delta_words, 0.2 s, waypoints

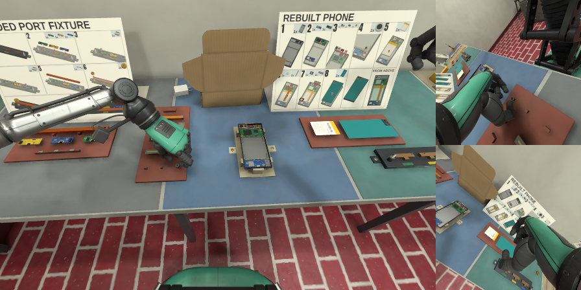R 358 202 293, 0 100 -1, -17 1 98, 24, tips 17 20 106, 16 73 108, 6 44 74, -10 40 66, -21 39 59. L -113 463 286, 2 100 -2, -91 3 42, 10, tips 17 -30 106, 18 -65 108, 6 -44 74, -10 -40 66, -21 -39 59. Base. Head 0 45. Camera 493, 0 80 60, 100 0 0

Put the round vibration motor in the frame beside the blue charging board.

R right 0 cw 1 open 1t500500500i500501500m500500499r500500500l500500500 L right 1 down 9 close 1t501500500i500500501m500500500r500500500l500500500 B500500500 E500499
